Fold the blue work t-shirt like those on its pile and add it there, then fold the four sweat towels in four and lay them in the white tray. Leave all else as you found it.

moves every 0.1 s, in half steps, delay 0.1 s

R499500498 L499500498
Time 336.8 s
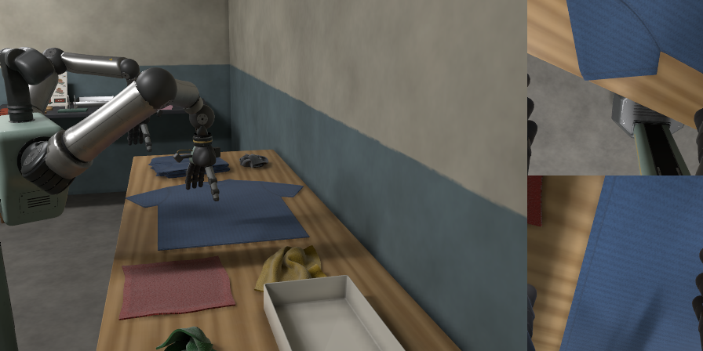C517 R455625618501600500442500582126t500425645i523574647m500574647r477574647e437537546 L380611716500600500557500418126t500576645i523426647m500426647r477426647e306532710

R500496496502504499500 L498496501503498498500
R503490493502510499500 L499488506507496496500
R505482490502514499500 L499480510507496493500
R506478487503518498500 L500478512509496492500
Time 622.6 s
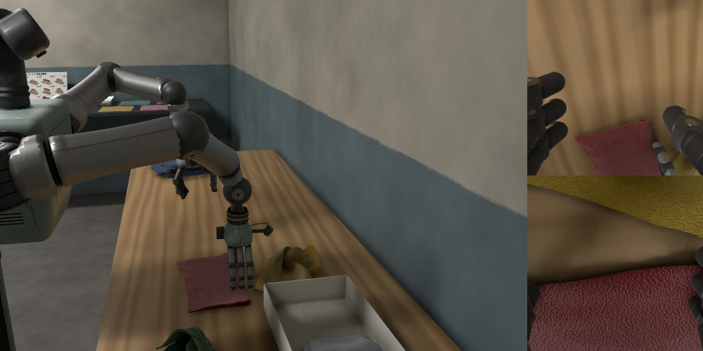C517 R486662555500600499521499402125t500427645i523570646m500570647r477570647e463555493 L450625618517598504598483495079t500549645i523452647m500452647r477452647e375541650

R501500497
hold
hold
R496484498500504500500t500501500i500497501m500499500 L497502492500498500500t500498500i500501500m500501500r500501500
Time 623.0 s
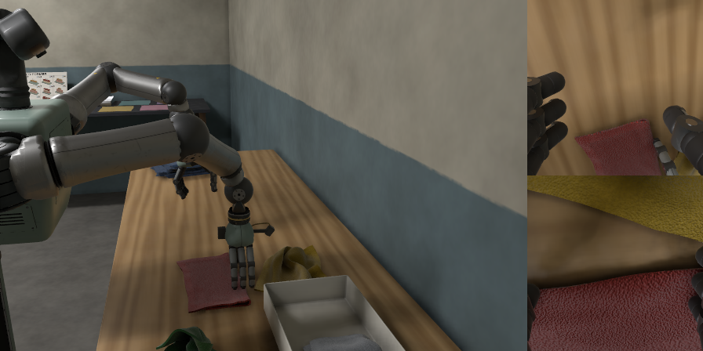C517 R486662555500600499521499402125t500427645i523570646m500570647r477570647e463556493 L450625618517598504598483495079t500549645i523452647m500452647r477452647e375541650

R495468496500510500500t500505500i500494501m500496500r500496500 L497502485t500494500i500505500m500505500r500505500
R492454495502516499500t500508500i500490501m500492500r500492500 L496504479500498500500t500491500i500508500m500508500r500508500
R490450492502522499500t500510500i500489500m500490500r500490500 L494508473498496501500t500490500i500510500m500511500r500511500
R484458486502528499500t500509499i500489499m500490499r500490499 L494510466498494501500t500492500i500511500m500511500r500511500
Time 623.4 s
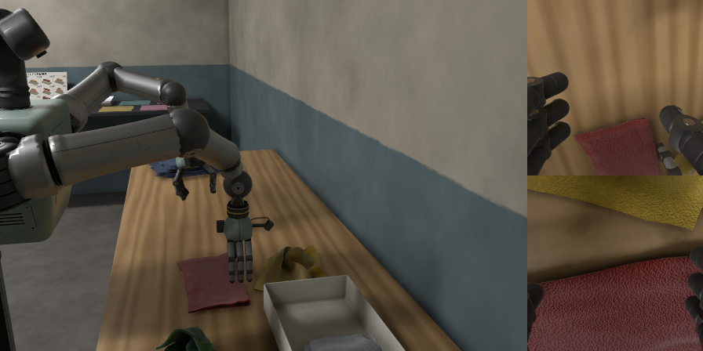C517 R485656554500600500514500401116t500432646i523565647m500566647r477566647e464552490 L450625615517598504598483496071t500545645i523456647m500456647r477456647e376540650

R481470481502532499500t500507499i500490499m500490499r500490499 L494512461500494500500t500492500i500512500m500512500r500512500
R480478473502534499500t500506500i500490500m500490500r500490500 L494514458498494501500t500491500i500511500m500510500r500506500
R479480468502534499500t500506500i500490500m500489500r500490500 L496514460498494501500t500495500i500505500m500505500r500505500
R477484465501534497500t500508500i500489500m500489500r500489500 L492516462499494503500t500494500i500504500m500504500r500504500
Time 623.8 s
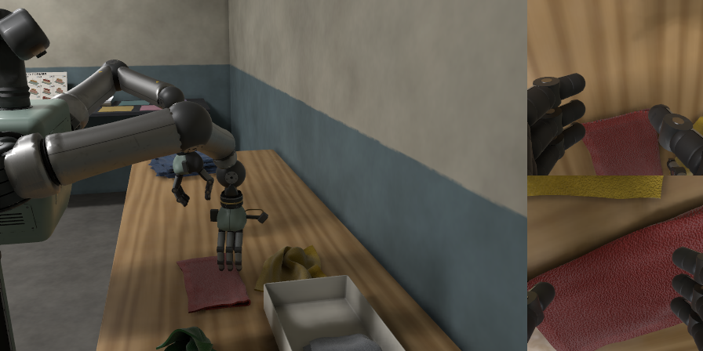C517 R482649551502600501491501400094t500441645i523551646m500553646r477553647e466548483 L449628608516599504599484501048t500536645i523469647m500469647r477469647e381539648

R477486460501534497500t500509500i500488500m500488500r500488500 L493518464498494501500t500497499m500502499r500502499e529486486
R474488457501534497500t500510500i500488500m500488500r500488500 L493518464498494501500t500492498i500505499m500505499r500504499e530490488
R476490456501534497500t500510499i500488500m500488500r500488500 L493518464498494501500t500499500i500501500m500501500r500501500
R476492459502534499500t500510500i500489500m500488500r500488500 L494520466498494501500t500495499i500502499m500502500r500503500e531508492
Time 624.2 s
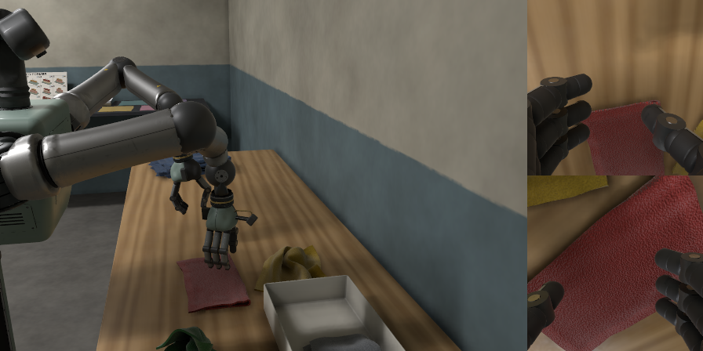C517 R477646543504600501465503406072t500449645i523538646m500539647r477540647e469547473 L448632600515599504599485505039t500530645i523474647m500473646r477472646e388537646

R476496459502532499500t500509500i500495500m500495500r500495500e504492462 L495520467500494500500t500500501i500498500m500499500r500500501e530516495
R475498461502532496500t500510500i500496500m500495500r500495500e500482471 L494520468500494500500m500499500
R474498464502534496500t500511500r500497500e501488473 L492522469498494501500t500501500r500499500
R475502466502534499500t500511500r500497500e503496475 L495522470498494501500
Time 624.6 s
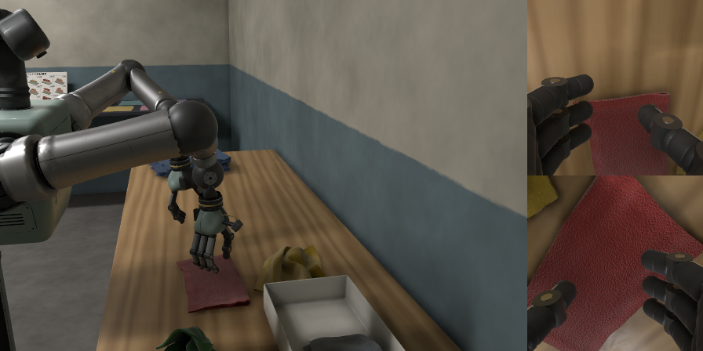C517 R472645534507600502443505418052t500460645i523529647m500530647r477530647e470545465 L447637593514599504598486510036t500528645i523474646m500474646r477473647e395539644

R477506468503534501500t500505499i500496499m500496499r500496499e504506473 L495524470498496501500
R478510469504534500500t500501500i500499500m500499500r500499500 L495524470498496501500
R476512470503534498500t500502500 L494526473500494500500
R475514469502534499500t500504499i500499500m500499500r500499500 L494528473500494500500
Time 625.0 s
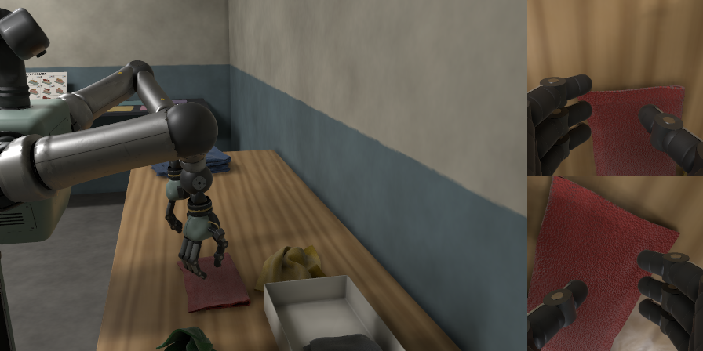C517 R467646527508600503424508436040t500468645i523526646m500526646r477526646e471546458 L446642586513599503598487514037t500528645i523473646m500473646r477473647e402539640

R476518470502534499500t500510498i500496499m500496499r500495499 L493530474498496501500e528526491
R477522472503534498500t500502500i500501500m500501500r500501500 L494530476498496501500e526538495
R475522473503534498500r500502500 L496532479500494500500
R478522474504530500500 L494530480500494500500
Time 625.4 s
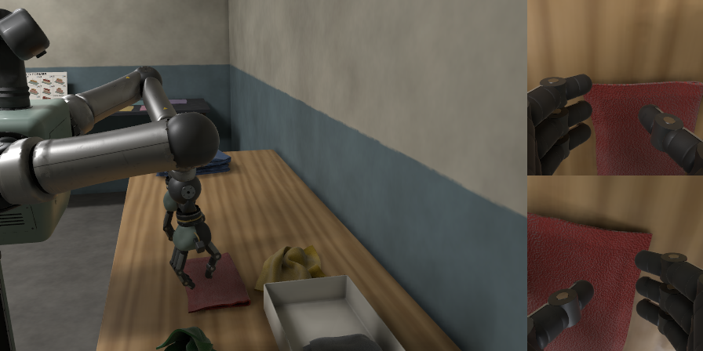C517 R462650521510599503410511458033t500474644i523524646m500525646r477524646e472549454 L445648581512599503598488518037t500528645i523473646m500473646r477473647e409545638

R483520478503524501500 L495524482
R485516484502518499500 L497518488498498501500
R489510490499512498500 L497512492
R494506494500506500500
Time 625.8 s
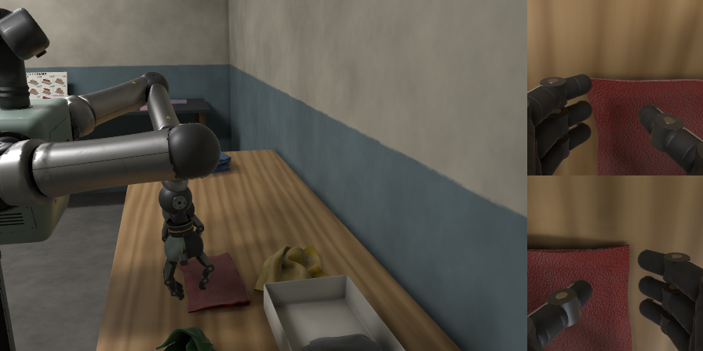C517 R459654516511599503404512476037t500472645i523527646m500527646r477527646e473553452 L445654577512599503597488521037t500528645i523473646m500473646r477473647e414548636

L497502499
hold
hold
R501504502t500499500i500501500m500501500r500501500 L498506497t500501500i500499500m500499500r500499500
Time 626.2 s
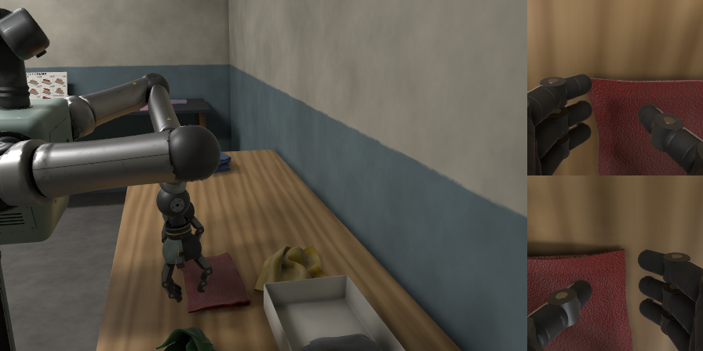C517 R458655515512599503403512479038t500472645i523527646m500527646r477527646e473554451 L444655577511599503597488521037t500528645i523473646m500473646r477473647e414549635

R504510502 L498512494
R506518506 L500516493
R507522507t500499500 L499520491501498497500m500499500
R507524507499500498500 L498524489
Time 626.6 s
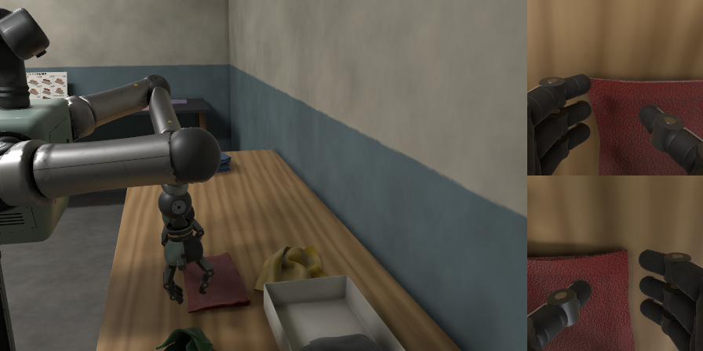C517 R459657516511599503403512479039t500471645i523528646m500528646r477528646e473555452 L444657576511599503597488521038t500529645i523472646m500473646r477472647e415550635

R507524507 L498524489
R504520507 L497520492
R505514504 L498514494
hold
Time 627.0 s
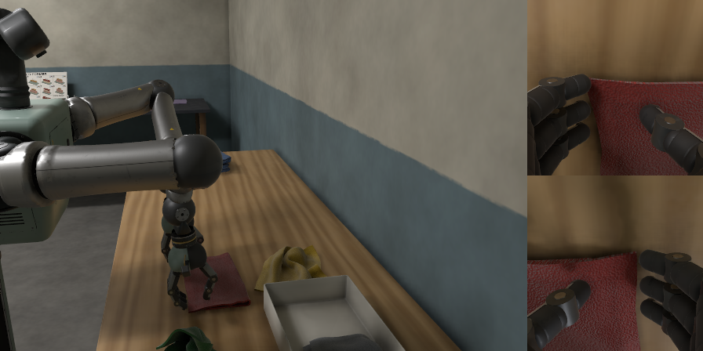C517 R461662518512599502403512479039t500471645i523528646m500528646r477528646e473559455 L444662574512599503597487522039t500529645i523472646m500472646r477472647e418554633

hold
hold
hold
R499504498 L499504498
R499506498 L500506500
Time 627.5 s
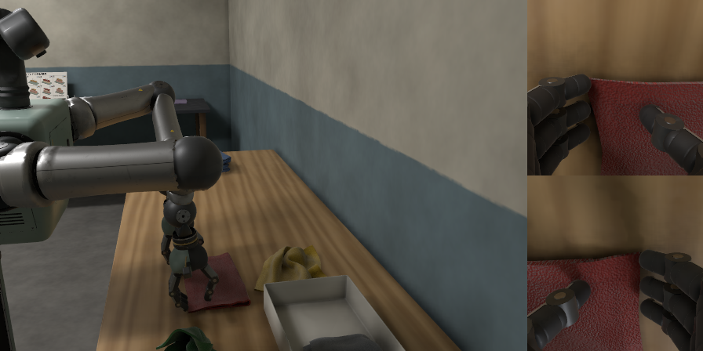C517 R461662518512599502403512479039t500471645i523528646m500528646r477528646e473559455 L444663574512599503597487522039t500529645i523472646m500472646r477472647e419554633

R498506501
R498504501 L500504500
R499504498 L499506498
R499506498 L499506498
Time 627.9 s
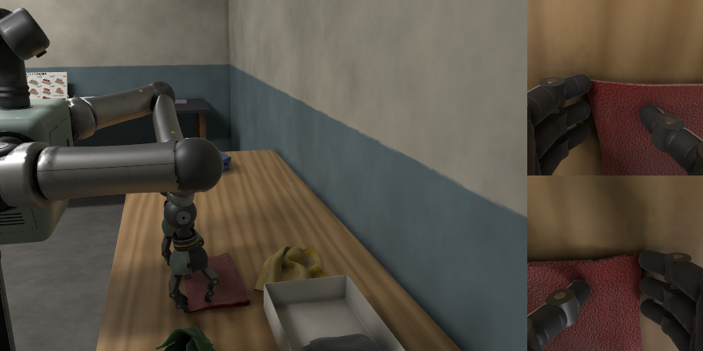C517 R462664518512599502403512479039t500471645i523528646m500528646r477528646e473560455 L445664574512599503597487522039t500529645i523472646m500472646r477472647e419555633

R499506498
R499506498 L499504498
R500506500
L500504500i500499501
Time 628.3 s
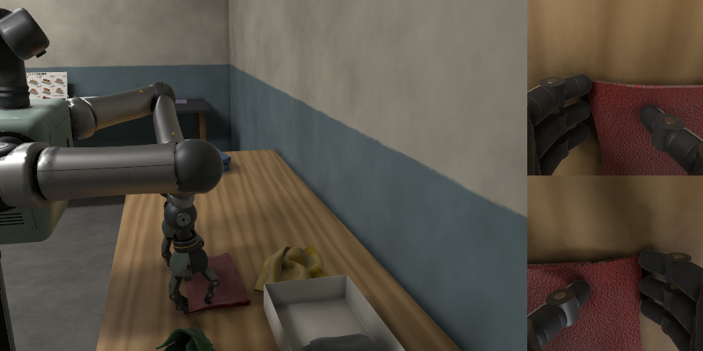C517 R462665518512599502403512479039t500471645i523528646m500528646r477528646e473561455 L445664574512599503597487522039t500529645i523473646m500472646r477472647e419555632

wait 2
Rr500500501 Li500498501
Ri500501501 Lt500501500
Rm500501501
hold
R500506500501502497500i500500501 L500504500499502498500i500499501
R502506499t500506499i500497500m500497500r500497500 Lt500494499i500502500m500503500r500503499
